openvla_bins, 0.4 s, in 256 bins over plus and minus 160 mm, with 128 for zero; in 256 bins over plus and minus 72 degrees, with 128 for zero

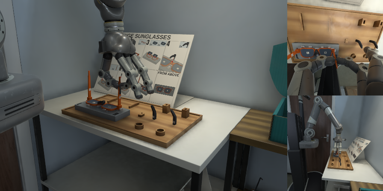R -76 -23 767, 7 97 23, 82 8 -56, 0, tips 0 -12 155, 30 95 176, 0 11 158, -30 95 176. Camera 305, 1 -96 -29

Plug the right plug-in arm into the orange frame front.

128 119 126 128 128 128 0 128 128 129 128 127 129 128 128 128 128 128 128
